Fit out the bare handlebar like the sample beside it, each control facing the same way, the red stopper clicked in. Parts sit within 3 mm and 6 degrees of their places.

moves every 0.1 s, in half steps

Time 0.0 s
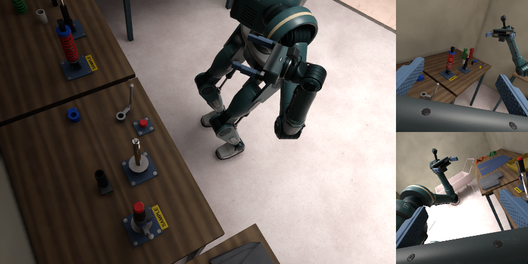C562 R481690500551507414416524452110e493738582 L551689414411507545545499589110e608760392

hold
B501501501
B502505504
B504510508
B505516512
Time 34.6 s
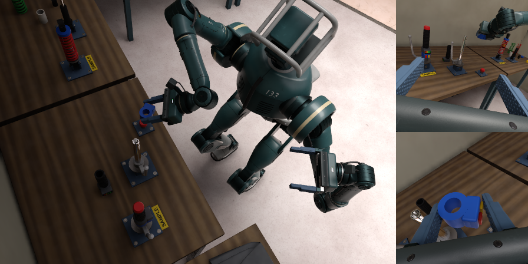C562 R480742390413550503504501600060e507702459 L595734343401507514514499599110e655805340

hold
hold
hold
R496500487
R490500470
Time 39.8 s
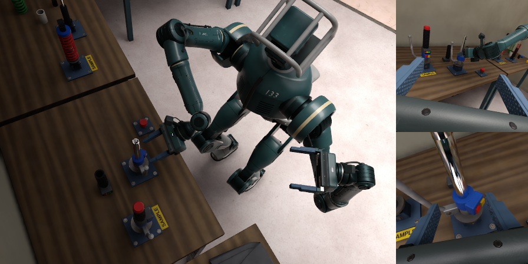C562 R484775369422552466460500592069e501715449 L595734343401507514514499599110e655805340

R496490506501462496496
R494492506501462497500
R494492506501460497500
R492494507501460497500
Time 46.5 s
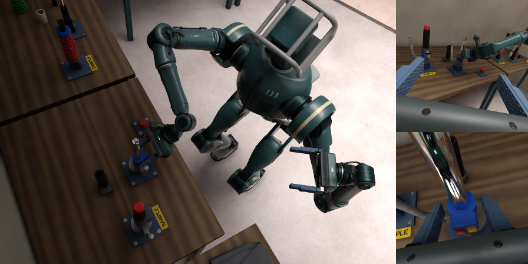C562 R476782367427557462454500589057e492725454 L595734343401507514514499599110e655805340

R544468526
R543466536500492500500
R534466546501484502500e495470556
R506470553501476502500
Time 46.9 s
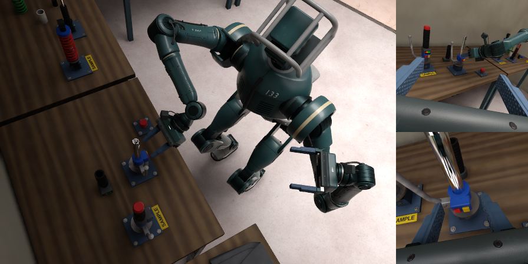C562 R485775374429557458449500586057e493720461 L595734343401507514514499599110e655805340

R479478553499470503497
R452488545498466501500
R436496531498464501500
R427502513499462503500e487534595
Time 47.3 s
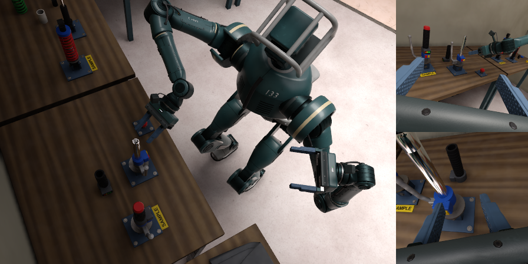C562 R477771383441556442430500572054e487723485 L595734343401507514514499599110e655805340

R423508502497462503500e494532571
R427510488497462503500
R432514478498464501500
R440516465498464501500
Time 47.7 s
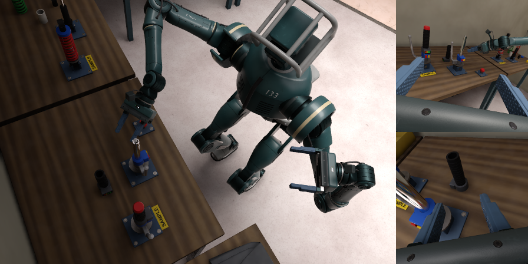C562 R463773382455554429415500553054e486729495 L595734343401507514514499599110e656805340

R448516456496464501500e491512473
R456512449497468503500e488522462
R464510447497472503500e482544457
R471508442497472503500e479570454
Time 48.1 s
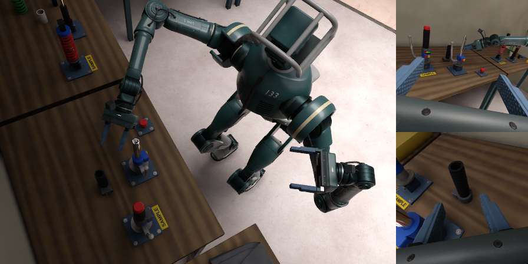C562 R451777371475552419404500529054e484734488 L595734343401507514514499599110e655805340

R472506433496470501500e481588441
R475504428496470501500
R482500438496474501500
R486494458499484503500
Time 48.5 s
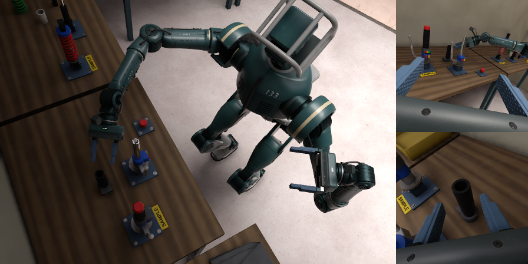C562 R446778358492550414400501509054e481750474 L595734343401507514514499599110e655805340

R492494482499492503500
hold
hold
hold
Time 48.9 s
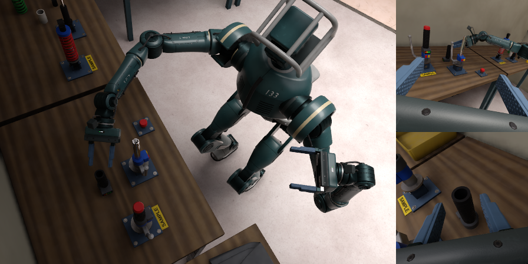C562 R445777355495550414400500505054e482751470 L595734343401507514514499599110e655805340

R500512487
R498524473
R499534465
R498534467500500500491
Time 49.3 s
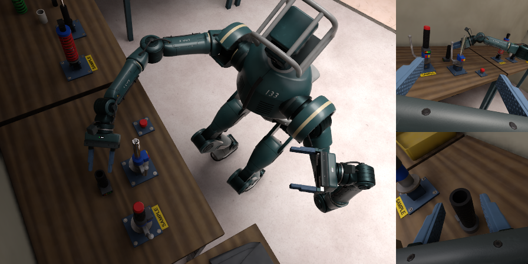C562 R445780352495550414400500506054e482754465 L595734343401507514514499599110e655805340

R499530471
R500522479
R501512489
R499504496
